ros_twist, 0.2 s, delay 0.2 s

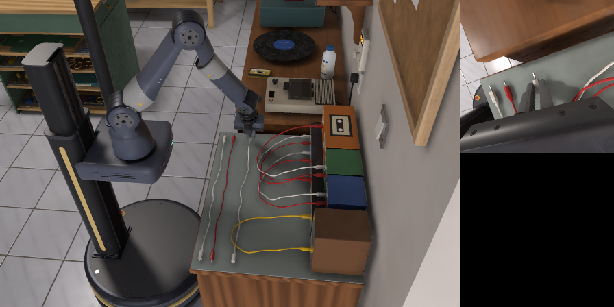R 470 179 36, 1 31 -95, 100 -5 0, 11. Base. Camera 614 -1123 1154, -13 72 -68, 99 13 -5

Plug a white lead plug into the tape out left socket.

twist: {linear: {x: 0.161, y: -0.112, z: 0.103}, angular: {x: 0.00, y: 0.01, z: -1.30}}
gripper: {position: 0.000}
cmd_vel: {linear: {x: 0.000, y: 0.000}, angular: {z: 0.00}}
